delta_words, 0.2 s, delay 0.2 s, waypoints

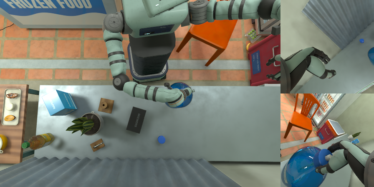R 238 951 117, 0 100 -1, 94 1 34, 57, tips 15 6 105, 17 74 106, 3 78 106. L 486 617 165, 0 100 0, -4 0 100, 32, tips 13 -17 104, 18 -62 105, 4 -62 105. Base. Camera 1941, -1 99 12, 100 1 0

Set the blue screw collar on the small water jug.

R right 2 ccw 37 close 15t495503500i500497501m500500500 L right 1 ccw 1 close 1t500501500i500500500m500499500 B500500500
